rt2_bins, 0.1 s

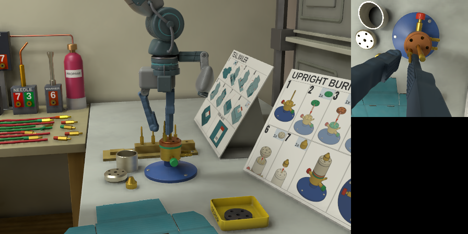R 612 -151 124, -1 0 -100, 84 -55 -1, 16. Base. Camera 97 -1012 427, 52 82 -26, 84 -54 -1

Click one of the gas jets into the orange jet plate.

0 128 128 138 128 128 128 210 128 128 128
